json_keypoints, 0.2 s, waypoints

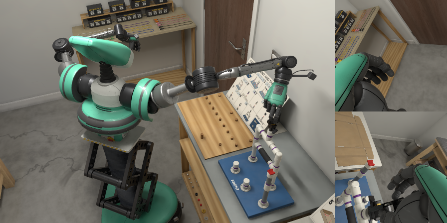R 109 -758 415, 0 0 -100, -100 10 0, 31, tips 18 28 124, 21 80 125, 4 67 126, -9 33 67, -20 34 61. L 534 157 308, 0 0 -100, -100 1 0, 60, tips 15 -9 124, 21 -84 125, 4 -84 125, -13 -85 122, -28 -87 109. Base. Camera -902 -783 1298, 66 35 -66, 41 -91 -7
{"right": {"points": [109.2, -758.0, 535.3, 134.2, -760.7, 415.2, 83.5, -755.6, 415.4], "thumb": [18.0, 27.8, 123.7], "index": [21.0, 79.9, 125.0], "middle": [4.1, 67.5, 125.9], "ring": [-9.2, 33.0, 67.4], "little": [-19.7, 34.3, 60.6]}, "left": {"points": [534.1, 157.0, 427.6, 493.8, 157.0, 307.7, 574.2, 156.4, 307.6], "thumb": [15.2, -8.8, 124.1], "index": [20.8, -84.3, 125.3], "middle": [3.9, -84.1, 125.3], "ring": [-12.8, -84.9, 121.7], "little": [-28.0, -87.0, 109.0]}, "base": [0.0, 0.0, 0.000]}

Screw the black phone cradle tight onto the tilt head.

{"right": {"points": [109.8, -758.2, 537.0, 133.9, -758.2, 417.0, 85.2, -758.5, 417.1], "thumb": [18.8, 28.6, 123.5], "index": [20.9, 79.8, 124.9], "middle": [4.1, 66.2, 125.5], "ring": [-9.5, 32.9, 67.4], "little": [-19.3, 34.5, 60.9]}, "left": {"points": [533.3, 157.7, 427.9, 493.7, 157.2, 307.7, 573.8, 156.6, 308.0], "thumb": [15.3, -8.8, 124.1], "index": [20.5, -84.4, 125.3], "middle": [3.7, -84.6, 125.3], "ring": [-12.8, -85.1, 121.7], "little": [-28.0, -86.5, 109.1]}, "base": [-0.1, -0.2, 0.000]}
